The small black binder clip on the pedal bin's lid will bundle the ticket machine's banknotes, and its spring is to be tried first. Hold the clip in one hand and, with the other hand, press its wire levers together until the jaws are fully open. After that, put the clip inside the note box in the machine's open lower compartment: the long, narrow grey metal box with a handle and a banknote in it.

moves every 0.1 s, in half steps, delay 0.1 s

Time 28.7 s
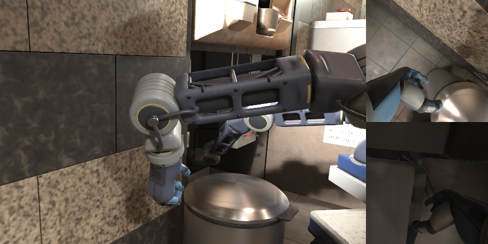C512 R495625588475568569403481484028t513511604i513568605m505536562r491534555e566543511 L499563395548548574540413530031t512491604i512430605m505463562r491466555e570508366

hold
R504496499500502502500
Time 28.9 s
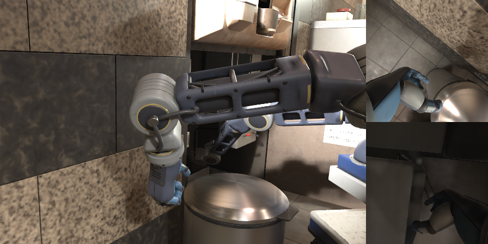C512 R495625588475568569403481484028t513511604i513568605m505536562r491534555e567543511 L499563395548548574540413530031t512491604i512430605m505463562r491466555e570508366

R521484493504506507500
R542466488506510515500
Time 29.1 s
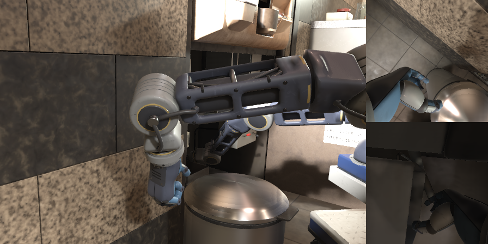C512 R498623587475566571404477486028t513511604i513568605m505536562r491534555e565541510 L499563395548548574540413530031t512491604i512430605m505463562r491466555e570508366

R562454477507516521500
R575452468507520523500
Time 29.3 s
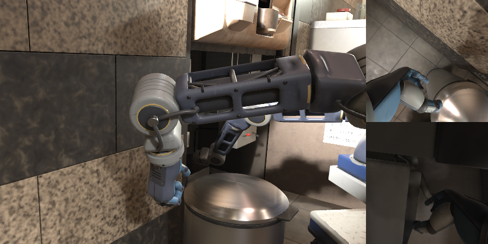C512 R503619585474563573405472490028t513511604i513568605m505536562r491534555e563535506 L499563395548548574540413530031t512491604i512430605m505463562r491466555e570508366

R578456457507522521500
R580460449504522518500
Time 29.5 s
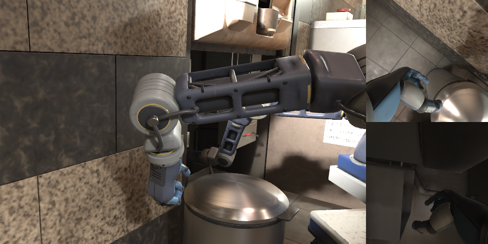C512 R511614581475559577407464497028t513511604i513568605m505536562r491534555e560529501 L499563395548548574540413530031t512491604i512430605m505463562r491466555e570508366

R576466439502522516500
R573472434502522516500
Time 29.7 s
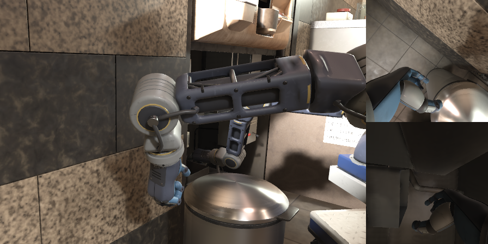C512 R520611575478557579409459504028t513511604i513568605m505536562r491534555e559524497 L499563395548548574540413530031t512491604i512430605m505463562r491466555e570508366

R570476430501524514500
R567476427501524512500
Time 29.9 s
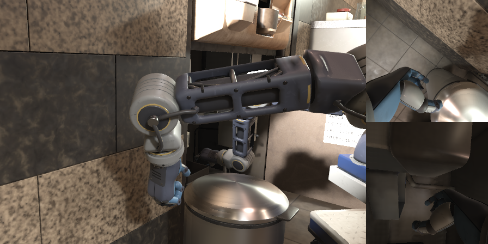C512 R527608567481555581412454511028t513511604i513568605m505536562r491534555e557520492 L499563395548548574540413530031t512491604i512430605m505463562r491466555e570508366

R563474428499522513500
R558476433498522511500
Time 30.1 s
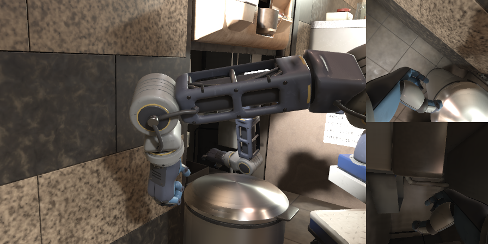C512 R534605560485555582416450518028t513511604i513568605m505536562r491534555e556517487 L499563395548548574540413530031t512491604i512430605m505463562r491466555e570508366

R550478441498520509500
R540480452497516507500
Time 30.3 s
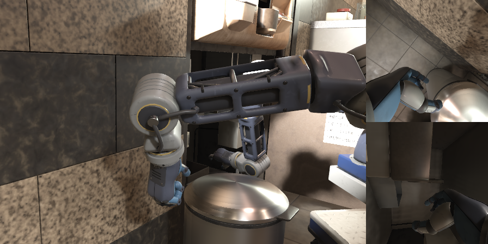C512 R540603553490555583419447525028t513511604i513568605m505536562r491534555e556514484 L499563395548548574540413530031t512491604i512430605m505463562r491466555e570508366

R524488472
R510496490
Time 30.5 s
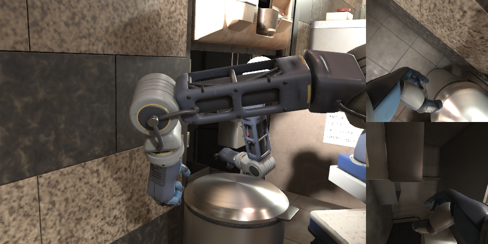C512 R543602549492555583421446528028t513511604i513568605m505536562r491534555e556512482 L499563395548548574540413530031t512491604i512430605m505463562r491466555e570508366

R502498500500502500500
hold
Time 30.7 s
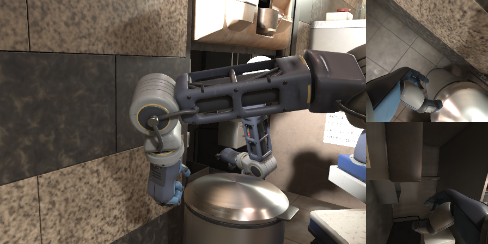C512 R543602549493555583421446529028t513511604i513568605m505536562r491534555e556512481 L499563395548548574540413530031t512491604i512430605m505463562r491466555e570508366

hold
hold
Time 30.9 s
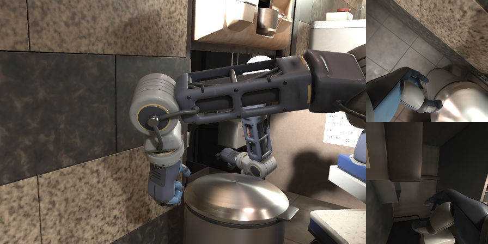C512 R543602549493555583421446529028t513511604i513568605m505536562r491534555e556512481 L499563395548548574540413530031t512491604i512430605m505463562r491466555e570508366

hold
hold
